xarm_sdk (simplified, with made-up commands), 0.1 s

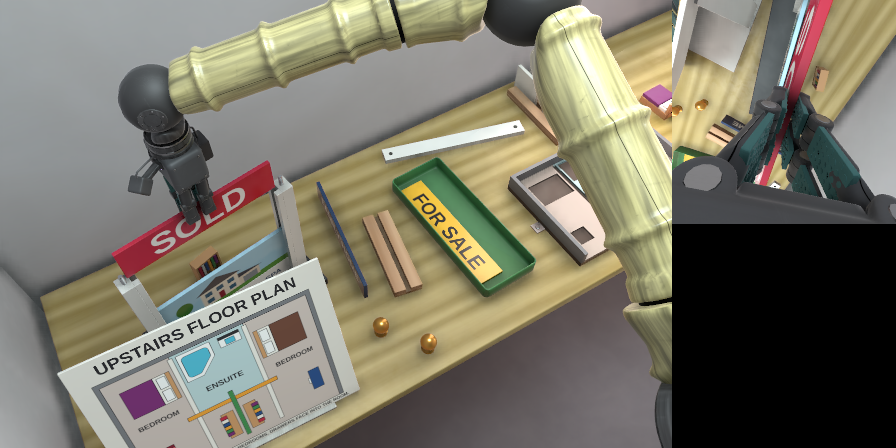R 831 -274 354, 0 0 -100, 91 -42 0, 7. Base. Camera 310 143 1144, 31 -49 -81, -89 -46 -6
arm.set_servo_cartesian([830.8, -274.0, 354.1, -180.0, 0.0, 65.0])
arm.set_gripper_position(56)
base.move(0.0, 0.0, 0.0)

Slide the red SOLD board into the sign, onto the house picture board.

arm.set_servo_cartesian([829.2, -276.4, 351.2, -180.0, -0.1, 65.0])
arm.set_gripper_position(0)
base.move(-0.1, 0.0, 0.0)
